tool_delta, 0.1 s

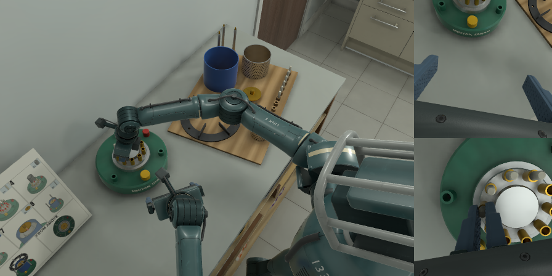R -259 1008 653, -25 97 3, 10 0 100, 9. L -79 867 444, -24 76 61, 93 0 37, 110. Base. Camera 1127, 1 81 59, 100 -2 0

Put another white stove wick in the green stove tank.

R500500500500499500515 L500500500
